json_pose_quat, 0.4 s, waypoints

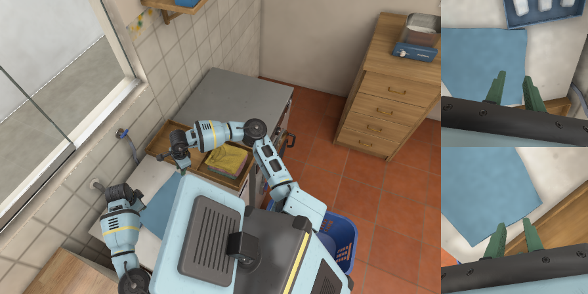R 591 -237 978, 12 13 -98, 90 -44 5, 30. L 650 -18 984, 10 -20 -97, 93 -32 16, 31. Base. Camera 44 164 2023, 35 -46 -82, -87 -48 -10
{"right": {"position": [0.591, -0.237, 0.978], "rotation": [0.025, -0.843, -0.530, -0.087], "gripper": 0.030}, "left": {"position": [0.650, -0.018, 0.984], "rotation": [0.113, 0.812, 0.573, -0.019], "gripper": 0.031}, "base": [0.000, 0.000, 0.000]}

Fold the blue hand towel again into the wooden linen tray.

{"right": {"position": [0.532, -0.235, 0.966], "rotation": [0.054, -0.942, -0.308, -0.125], "gripper": 0.033}, "left": {"position": [0.637, -0.061, 0.980], "rotation": [0.113, 0.893, 0.433, 0.043]}}
